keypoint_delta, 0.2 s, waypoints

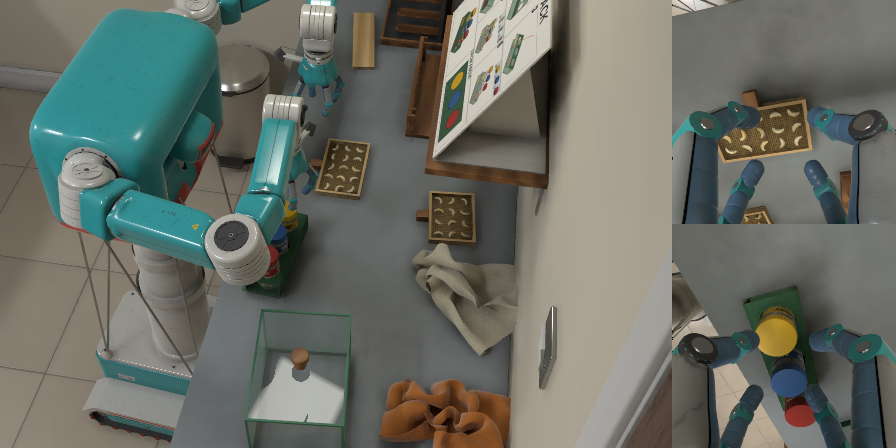R -93 1274 1156, 0 100 1, 25 1 -97, 54, tips 0 -34 123, 34 0 123, 0 33 123, -34 0 123. L -35 1268 1421, -1 100 0, -42 0 91, 52, tips 0 33 123, 33 0 123, 0 -33 123, -33 0 123. Base. Camera 1419, 0 76 64, 100 0 0

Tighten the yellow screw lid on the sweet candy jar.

R508464495499500504501500495t500500500i500500500m500500500r500500500 L500500500498500504501500496t500499500i500500500m500501500r500500500 B500500500
